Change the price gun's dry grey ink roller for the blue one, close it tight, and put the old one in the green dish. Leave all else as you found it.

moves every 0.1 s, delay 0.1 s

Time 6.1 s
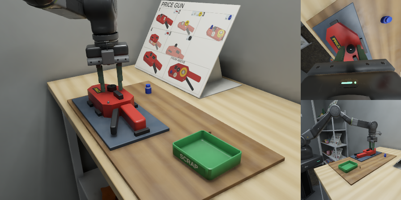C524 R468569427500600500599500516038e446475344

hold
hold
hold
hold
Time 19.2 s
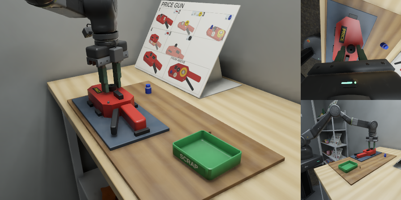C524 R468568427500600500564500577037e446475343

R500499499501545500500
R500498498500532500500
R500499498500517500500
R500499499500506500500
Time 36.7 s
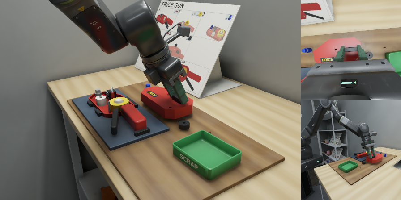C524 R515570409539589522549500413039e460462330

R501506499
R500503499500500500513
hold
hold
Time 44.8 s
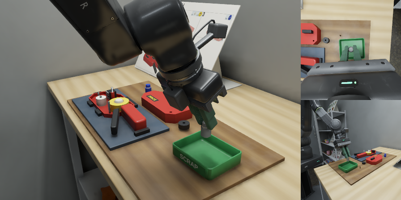C524 R524562360538588527559500419014e463441298

hold
hold
R499499499
hold
R499501500
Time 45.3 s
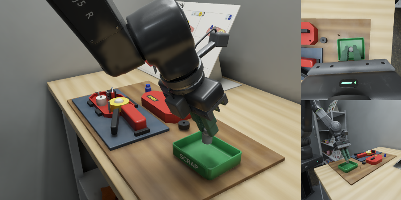C524 R524565360538589527558500419014e465442300

R499508500
R499516499500500499500
R499519498
R499517499
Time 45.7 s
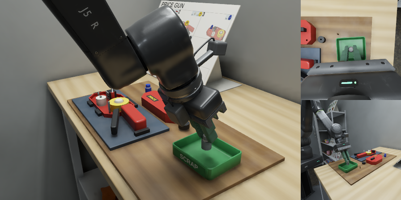C524 R524569360538588527558500419014e466444302

R499512499
R499505499501500501512
R499501499
R500500499500500500500
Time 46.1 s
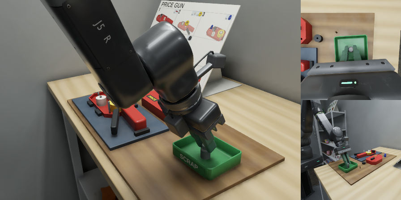C524 R524574360538588527558500419014e470446305

hold
hold
R499499499
hold
hold
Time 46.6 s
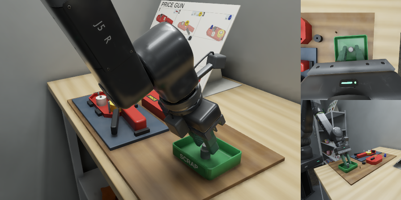C524 R524574360538588527558500419026e470447305

R500499499
hold
hold
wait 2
R499500499
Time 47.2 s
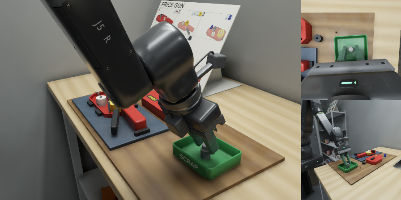C524 R524574360538588527558500419026e470446305

hold
hold
hold
R499492500
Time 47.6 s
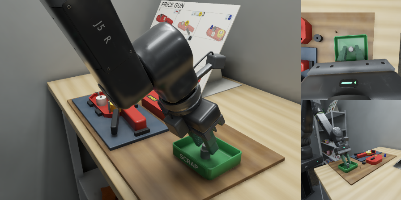C524 R524574360538588527558500419026e470447305

R499485500500500500497
R498481504
R496481510500499500500
R491487522500497500500
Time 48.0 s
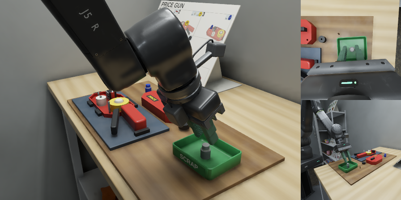C524 R523569361538588528559500419026e466444303

R486493534500495500500
R483498544499494500500
R482500550499494500500
R481500553500493500500
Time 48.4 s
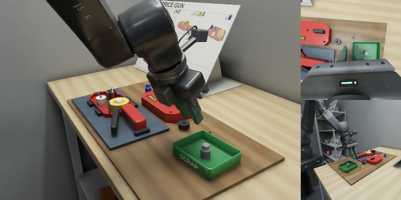C524 R518566377536589530564500424023e462446307

R480499553500493500500
R480499552500493500500
R481499552501493500500
R481499553501493500500
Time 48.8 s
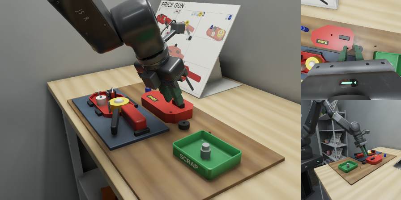C524 R510566401532589533572499431023e459452319

R481499553501493500500
R481499553501493500500
R481498552501493500500
R480498552501493500500
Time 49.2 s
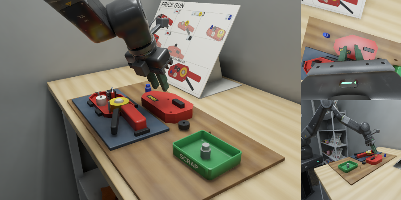C524 R503566421529589536578500437023e456462331

R481499551501493500500
R484499544501493500500
R488500535501495500500
R492502522501497500500
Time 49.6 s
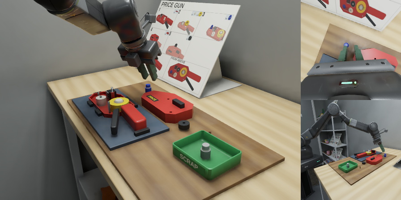C524 R495566445525588539584500446023e453474342

R496506511
hold
R500501499
hold
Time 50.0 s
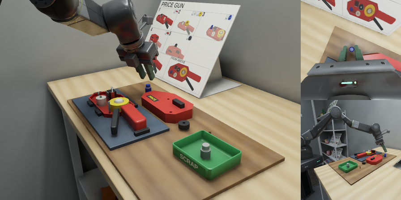C524 R494568450525588540585500448023e453480346

R500499499
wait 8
R501498498
hold
hold
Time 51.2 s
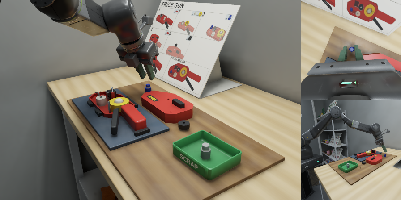C524 R494568450525588540585500448023e453480346

hold
R501506498
R501513498
R501514498
R500511499
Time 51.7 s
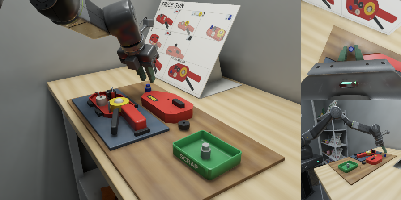C524 R494571450525588540585500448023e453481346

R500507499
R500504499500499500500
hold
hold
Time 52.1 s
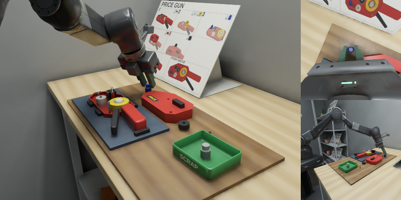C524 R494575450524588540586500448023e453482348

hold
R500499498500500500477
hold
hold
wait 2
